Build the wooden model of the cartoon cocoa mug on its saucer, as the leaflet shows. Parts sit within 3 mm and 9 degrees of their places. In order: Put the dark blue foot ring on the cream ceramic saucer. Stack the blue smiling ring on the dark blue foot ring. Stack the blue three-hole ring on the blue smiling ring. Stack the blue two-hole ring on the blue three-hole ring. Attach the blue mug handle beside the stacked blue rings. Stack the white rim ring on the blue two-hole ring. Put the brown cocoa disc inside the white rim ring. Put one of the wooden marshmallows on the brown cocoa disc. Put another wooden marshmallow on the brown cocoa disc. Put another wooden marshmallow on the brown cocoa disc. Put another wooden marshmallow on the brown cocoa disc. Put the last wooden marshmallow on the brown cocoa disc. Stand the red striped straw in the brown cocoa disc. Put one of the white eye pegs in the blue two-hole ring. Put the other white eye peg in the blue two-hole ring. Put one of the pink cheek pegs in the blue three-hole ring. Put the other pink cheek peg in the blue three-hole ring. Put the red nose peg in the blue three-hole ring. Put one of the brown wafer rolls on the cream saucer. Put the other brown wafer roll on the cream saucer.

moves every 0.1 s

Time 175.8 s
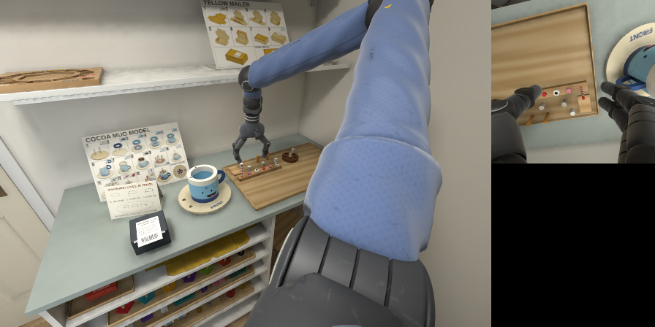C532 R507625465498600506403500474101t500434677i515557678m485557678e583491391 E440532

R536500501499480500500t500509500i500488500m500488500
R536500503499480499500t500509500i500488500m500488500
R535501505499480499500t500509500i500488500m500488500
R535502508500479500500t500509500i500488500m500488500
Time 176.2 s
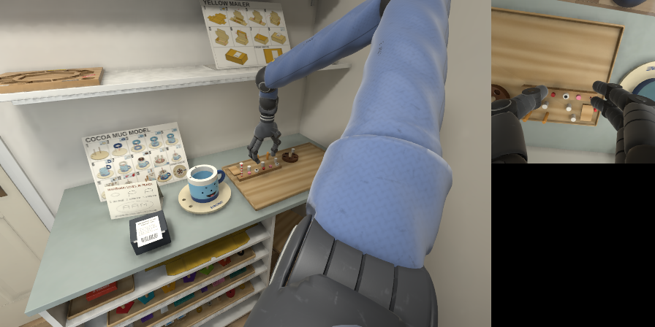C532 R525626467497600504418499443073t500446677i515541678m485541678e587486385 E440532

R534502510500479500500t500510500i500488500m500488500
R532503512500479500500t500511500i500488500m500488500
R531503516500479500500t500512500i500488500m500488500
R529503518500479500500t500512500i500495500m500494500
